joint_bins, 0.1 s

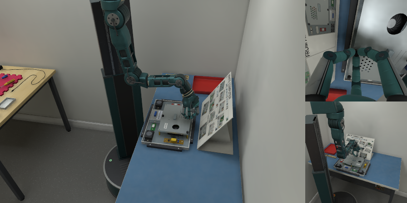R joints -60 2 94 -13 -58 -159, 286 318 82, 0 0 -100, -74 -67 0, 8, tips 0 -11 152, 11 6 151, -11 6 151. Torso joints 825. Base. Camera 1258 -176 1043, -76 21 -62, 30 95 -5

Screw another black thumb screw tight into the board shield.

128 128 127 128 129 128 0 128 128 128 128 128 128 128 128 128 128 128 128 128
